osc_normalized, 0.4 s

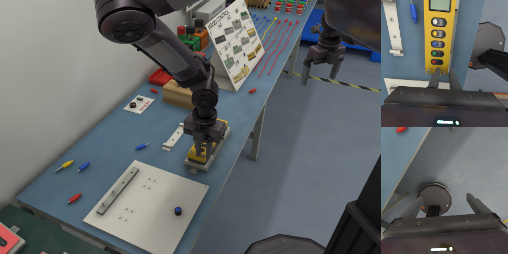R 403 -186 935, 0 0 -100, 0 -100 0, 110. L 280 294 842, 0 1 -100, -70 -71 0, 22. Base. Camera -353 550 1493, 74 -25 -63, -33 -94 -1

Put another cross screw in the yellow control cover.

[0.000, 0.000, 0.000, 0.000, 0.000, 0.000, -1.00, -0.018, 0.170, 0.325, 0.000, 0.000, 0.000, 0.61, 0.000, 0.000, 0.000]
